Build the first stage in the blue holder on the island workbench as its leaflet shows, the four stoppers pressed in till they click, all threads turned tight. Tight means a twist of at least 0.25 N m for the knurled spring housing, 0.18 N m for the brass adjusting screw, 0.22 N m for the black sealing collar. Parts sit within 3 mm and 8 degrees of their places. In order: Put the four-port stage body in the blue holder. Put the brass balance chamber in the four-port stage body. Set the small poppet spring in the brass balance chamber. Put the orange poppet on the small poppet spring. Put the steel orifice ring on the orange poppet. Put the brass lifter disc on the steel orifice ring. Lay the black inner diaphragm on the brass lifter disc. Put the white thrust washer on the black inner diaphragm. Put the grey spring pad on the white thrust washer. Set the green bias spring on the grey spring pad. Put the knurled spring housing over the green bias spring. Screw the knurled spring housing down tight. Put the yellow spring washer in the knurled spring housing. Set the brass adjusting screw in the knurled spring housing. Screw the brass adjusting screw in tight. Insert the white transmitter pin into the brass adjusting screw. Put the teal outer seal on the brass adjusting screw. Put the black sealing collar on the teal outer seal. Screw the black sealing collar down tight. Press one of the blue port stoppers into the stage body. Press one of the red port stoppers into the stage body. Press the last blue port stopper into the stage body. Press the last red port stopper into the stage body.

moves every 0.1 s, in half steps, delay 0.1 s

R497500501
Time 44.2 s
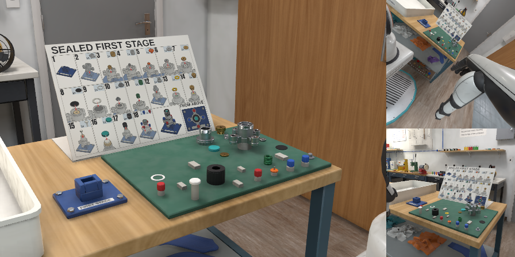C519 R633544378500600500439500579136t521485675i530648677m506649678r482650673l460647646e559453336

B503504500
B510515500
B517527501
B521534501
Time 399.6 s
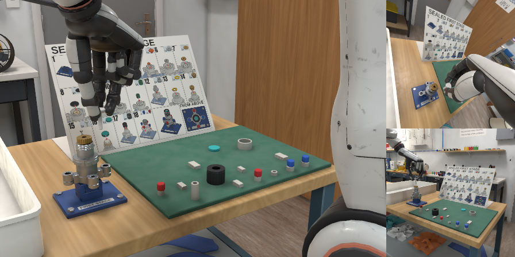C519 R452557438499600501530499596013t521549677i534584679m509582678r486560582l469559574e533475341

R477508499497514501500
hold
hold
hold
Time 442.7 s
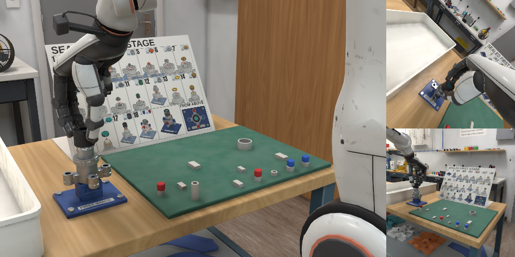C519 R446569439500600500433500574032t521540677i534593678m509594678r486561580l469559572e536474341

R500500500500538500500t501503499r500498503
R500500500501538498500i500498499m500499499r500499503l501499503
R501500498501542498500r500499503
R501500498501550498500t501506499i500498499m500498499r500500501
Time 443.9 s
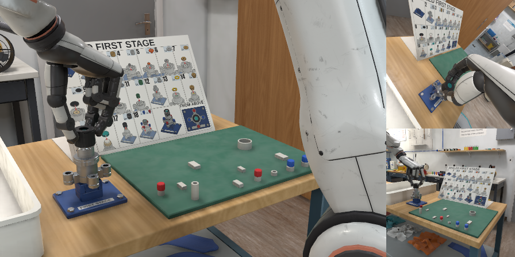C519 R446569439499600501569500572031t521540676i534592678m509593677r485561580l468559573e510482356

R502500501497592498500t502509498
R502500501496584499500t501506499i499497499m500497499
R503500499497550501500t500502500i500499500m500499500
R503500499497504501500t500499500i500501500m500501500
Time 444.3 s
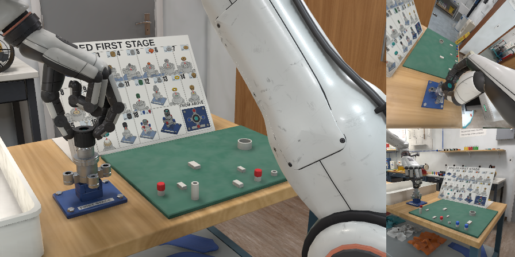C519 R446569439500600501599500517032t520540677i534592678m509593677r486561580l468559573e497493367

R504500498497456498500t501499500m500501500
R504500498498424499500t501499500i500502500m500502500
R502498497500412500500t500498500i500503500m500503500
R502496497500406500500t500495500i500506500m500506500r500499502l500499502
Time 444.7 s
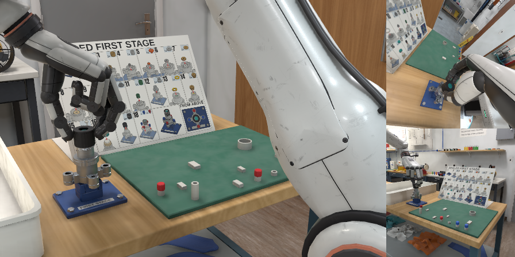C519 R446570439501600500590499544036t521537677i534594678m509595678r486561580l468559573e502488361

R502496497500406500500t500495499m500504500r500500505l500500504
R503496495501408503500t500497500r500499506l501499505
R505496496501408503500r500499504l502496506
R505496496501408503500r500496506l502497505
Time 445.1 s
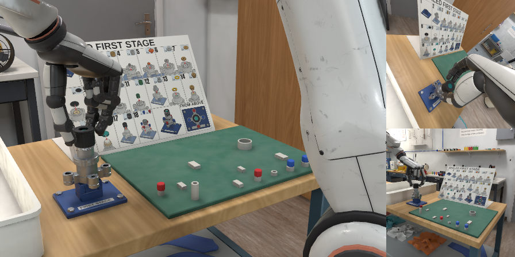C519 R446570439502600499540500592046t521532676i534599678m509600678r486561584l468559576e519478350

R504496498501414503500r500497507l501499505
R504496498501426503500r500498505l500501504
R503496499502438504500r500500503l500500503
R503496499502448504500r500500502
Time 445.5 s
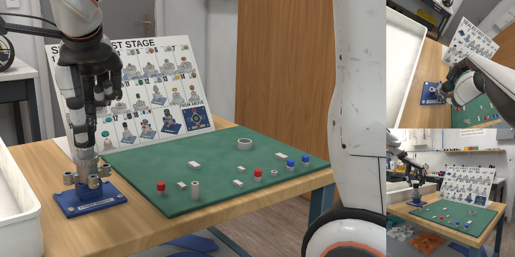C519 R446570439502600499477501597046t521532677i534600678m509600678r486557592l469556583e533475343

R504498501501456503500
R504496501501460503500
R504498501501462503500
R503498499499464502500
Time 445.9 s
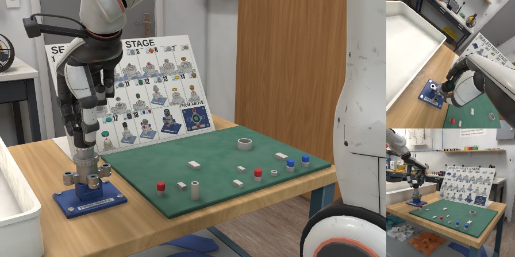C519 R446569439502600500444501583046t521532677i534600678m509600678r486557594l469555585e536474341

R502500501499466502500
R502498501499464502500
R502498501499464502500
R502496501499460502500
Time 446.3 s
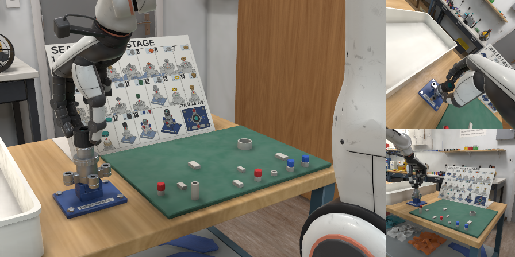C519 R446570439501600501424501565046t521532677i534600678m509600678r486557594l469555585e535474342

R503498499497458501500
R502498501499454502500
R502498501499448502500
R502498501497442501500
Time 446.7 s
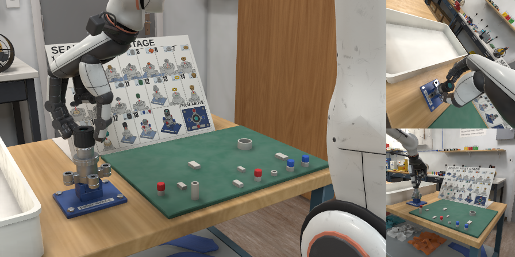C519 R446569439501600501407501538046t521532677i534600678m509600678r486557594l469555585e533475347

R502498501497436501500
R500500500497430501500
R501500498497424501500
R503500499496420499500t500504500i500497500m500498500
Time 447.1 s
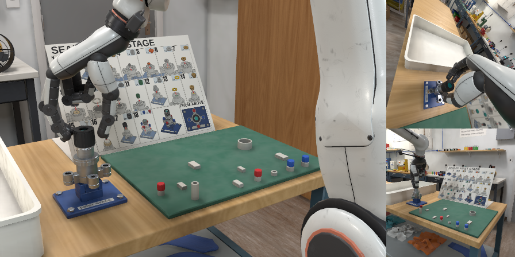C519 R446569439501600502400501491046t521532677i534600678m509600678r486557594l469555585e528478358

R502498501496418499500t500506500i500495500m500495500
R501498503497422498500t500506500i500495500
R500500500497446498500t500504500i500496500m500495500
R501500498497468498500t500504499m500499500
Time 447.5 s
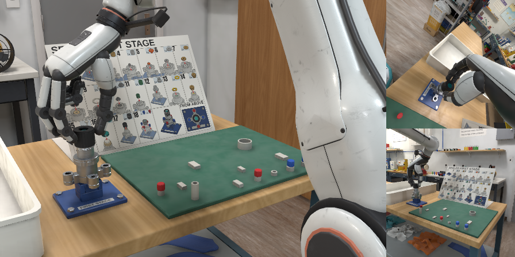C519 R446569439500600502422501437036t521538677i534595678m509596678r486557594l469555585e519486374

Rt501509498i499495499m500497499r500501497l501501497
Rt501513496i499493498m500495498r500500496l501501496
Rt501511497i499495498r500500496
R501498498498500499500i499494499r500500496l501501496
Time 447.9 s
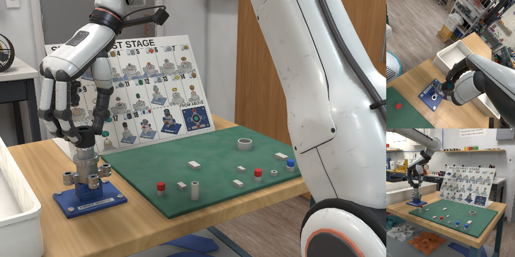C519 R447569439500600501432501427032t522540676i534593678m509594677r486557591l470556582e517489378

Rt501511498r500500496
Rt501513497i499493498m500494498r500501496l501501497
Rt501512497r500501496l500501497
Rt501510498i500495499m500496499r500501496l500501497
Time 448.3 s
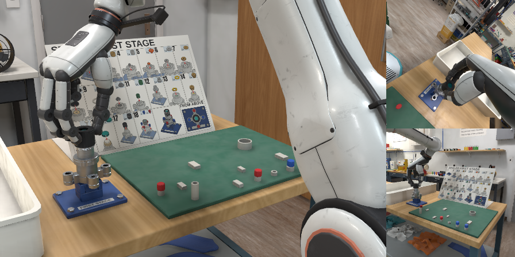C519 R446569439501600500432501427031t521540676i533593678m509594677r486557586l470557578e516489378

R501496498499504502500t500509498r500501496l500501497
R501496498499512502500r499501497l500501497
R501498498500530500500t500508498i499496499m500497499r499501497
R501498498502558501500t501507499i499497499m500498499r499502498
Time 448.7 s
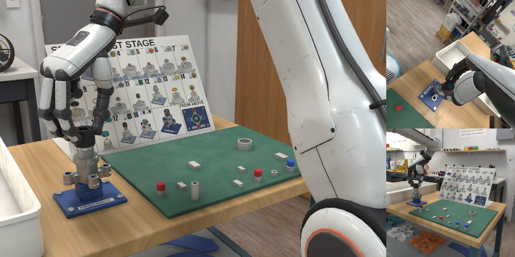C519 R446569439500600499429500429032t521540676i534593678m509594678r486558582l469559574e517489378

R502498497502578501500t501506499i499498499
R502496497503584502500t501505499r500502500l501499501
R501498498503580502500r500501501
R501498498503576502500t502507499
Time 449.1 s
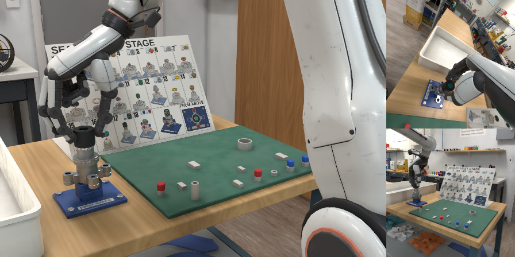C519 R446570439501600499404501473032t520540677i534593678m509594677r486560580l469559573e525481365

R501496498503572502500t502508498i500497499m500497499
R501496498503564502500t502510498i499496499r500500499l500501499
R501498498503556502500r500501499
R501498498503552502500m499496499
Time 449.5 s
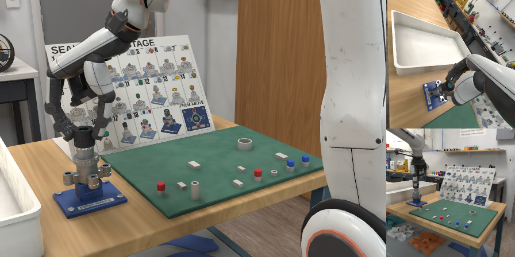C519 R446570439501600498403501526032t521540676i534593678m509594677r486560581l469559574e531476351

R501496498504548501500r500501499
R501496498504542501500
R501498498503538499500
R500498500503536499500
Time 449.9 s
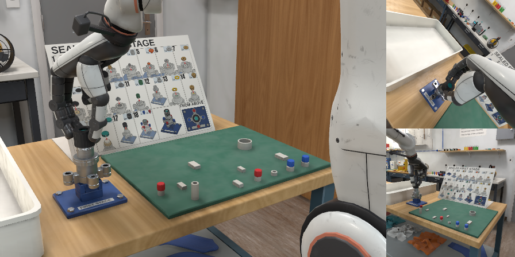C519 R446570439500600499419501559032t521540676i533593678m508594677r486561580l469560573e535475344

R500498500503536499500
R503498499503536499500t502508498i500496499m500497499
R500498500501536498500
R500498500501538498500
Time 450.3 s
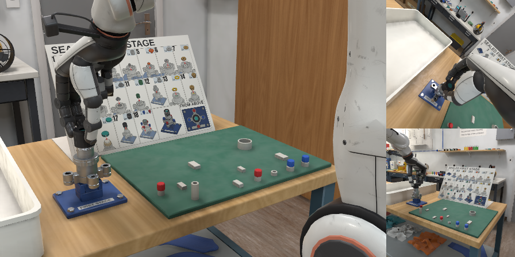C519 R446570439500600499438500579032t521540676i534593678m508594677r486561580l469560573e536474341

R500498500501540498500
R501498498501546498500
R500498500501556498500t501509498i499495499m500496499
R502498501501568498500
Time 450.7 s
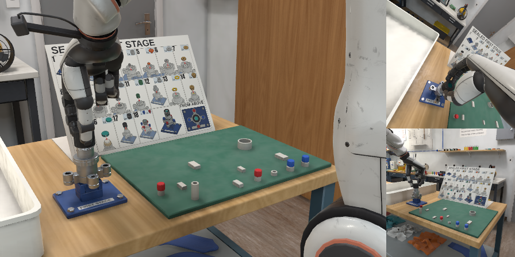C519 R446570438500600499466501594032t521540676i534593678m508594677r486561580l469560573e535474341

R502498501501578498500
R502498501501588498500
R502498501499594497500
R502498501498596496500
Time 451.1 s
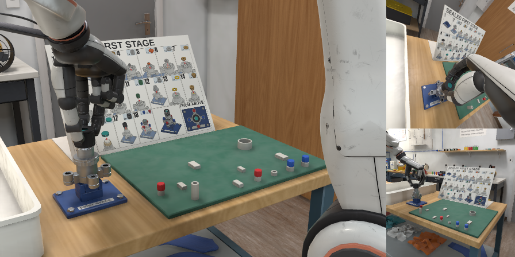C519 R446570439499600500522500598032t521540676i534593678m509594678r486561580l469560573e526476346

R502498501498592496500
R502498501498592499500t501508499i499496499
R502498501498594499500t501507499m500497499
R503498502497594498500
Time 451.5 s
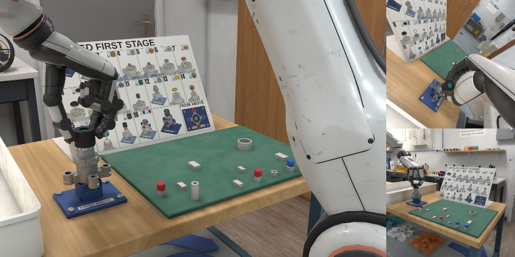C519 R446569439499600501585500552032t521540677i534593678m509593678r486561580l469560573e504487360

R503500499497570498500t501504499i500498499m500499499
R503500499498526499500t500501500i501500500m499500500
R504498501498480499500t500499500i500501500m500501500
R504498501498438499500t500498500i500502500m500502500
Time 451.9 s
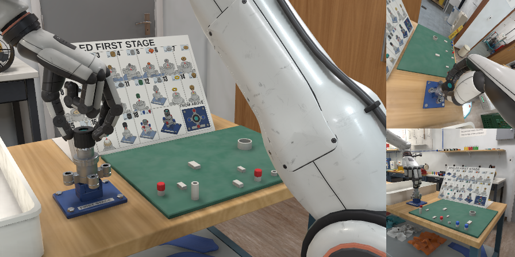C519 R446570439500600501598500518033t521539677i534593678m508594678r486561580l469560573e498491365

R504498498498414499500t500498499i500503500m500503500
R502498497500408500500t500498499i500503500m500503500
R502496497502408501500t500495500i500505500m500504500r500497504l501498503
R502496497501406503500t500496500r500496505l500498504
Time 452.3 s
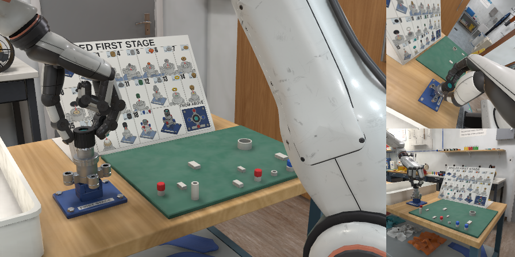C519 R446570439501600499575500566039t521537676i534596678m508597678r486561580l469560573e508483357

R504496498501406503500r500498510l501497508
R504496498503406502500r500499508l500499505
R504496498503410502500
R504496498501420503500r500500503l500500502
